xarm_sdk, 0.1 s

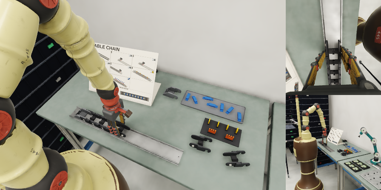R 379 58 52, -1 1 -100, -100 0 1, 57. Base. Camera 37 -313 824, 56 35 -75, 45 -89 -8
arm.set_servo_cartesian([378.9, 57.7, 52.1, 179.6, 0.7, -90.2])
arm.set_gripper_position(366)
base.move(0.0, 0.0, 0.0)

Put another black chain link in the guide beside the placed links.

arm.set_servo_cartesian([379.5, 57.7, 46.6, 179.7, 0.7, -90.2])
arm.set_gripper_position(290)
